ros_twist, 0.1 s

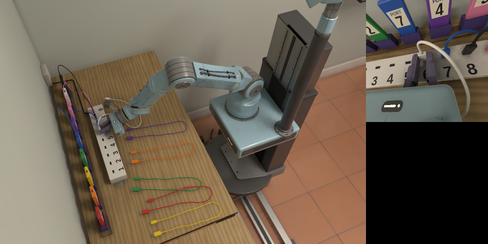R 715 -85 61, 94 0 -35, -1 -100 0, 15. Base. Camera 727 872 1303, -23 -55 -80, -93 38 0

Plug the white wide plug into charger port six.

twist: {linear: {x: -0.001, y: 0.000, z: -0.037}, angular: {x: 0.00, y: 0.00, z: 0.00}}
gripper: {position: 0.000}
cmd_vel: {linear: {x: 0.000, y: 0.000}, angular: {z: 0.00}}
